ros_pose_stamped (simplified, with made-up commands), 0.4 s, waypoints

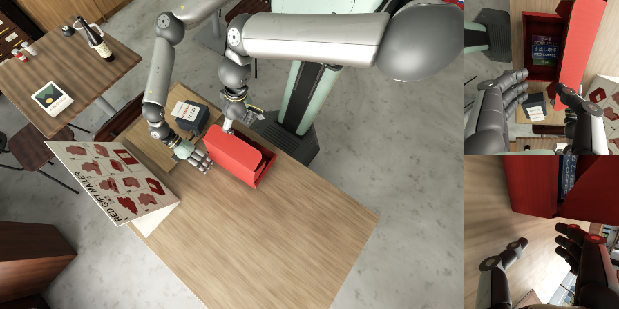R 621 -83 45, -8 74 -67, -9 66 74, 46, tips 0 -33 145, 23 31 147, 0 31 147, -23 31 146. L 473 -12 274, 3 1 -100, 100 5 3, 45, tips 0 32 145, 23 -30 147, 0 -31 147, -23 -30 147. Base. Camera 729 229 894, -24 -28 -93, -64 77 -6
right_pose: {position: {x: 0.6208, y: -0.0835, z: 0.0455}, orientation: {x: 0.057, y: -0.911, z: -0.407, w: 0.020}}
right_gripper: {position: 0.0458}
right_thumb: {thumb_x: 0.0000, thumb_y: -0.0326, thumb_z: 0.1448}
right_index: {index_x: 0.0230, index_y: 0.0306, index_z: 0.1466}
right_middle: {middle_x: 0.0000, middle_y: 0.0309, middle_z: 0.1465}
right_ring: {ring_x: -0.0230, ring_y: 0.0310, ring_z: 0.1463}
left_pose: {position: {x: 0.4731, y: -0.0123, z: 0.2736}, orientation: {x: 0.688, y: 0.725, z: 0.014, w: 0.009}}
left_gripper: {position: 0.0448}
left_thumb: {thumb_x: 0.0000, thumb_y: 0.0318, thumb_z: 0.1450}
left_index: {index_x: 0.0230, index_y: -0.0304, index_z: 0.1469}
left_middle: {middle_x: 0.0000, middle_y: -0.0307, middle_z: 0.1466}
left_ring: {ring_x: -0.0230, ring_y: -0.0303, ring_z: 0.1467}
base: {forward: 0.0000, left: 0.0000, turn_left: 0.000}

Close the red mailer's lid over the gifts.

right_pose: {position: {x: 0.6064, y: -0.0806, z: 0.0387}, orientation: {x: 0.063, y: -0.911, z: -0.408, w: 0.023}}
right_gripper: {position: 0.0237}
right_thumb: {thumb_x: 0.0000, thumb_y: -0.0214, thumb_z: 0.1438}
right_index: {index_x: 0.0230, index_y: 0.0211, index_z: 0.1462}
right_middle: {middle_x: 0.0000, middle_y: 0.0213, middle_z: 0.1460}
right_ring: {ring_x: -0.0230, ring_y: 0.0224, ring_z: 0.1463}
left_pose: {position: {x: 0.5471, y: -0.0165, z: 0.2665}, orientation: {x: 0.685, y: 0.729, z: 0.002, w: 0.001}}
left_gripper: {position: 0.0451}
left_thumb: {thumb_x: 0.0000, thumb_y: 0.0316, thumb_z: 0.1451}
left_index: {index_x: 0.0230, index_y: -0.0307, index_z: 0.1470}
left_middle: {middle_x: 0.0000, middle_y: -0.0309, middle_z: 0.1465}
left_ring: {ring_x: -0.0230, ring_y: -0.0301, ring_z: 0.1469}
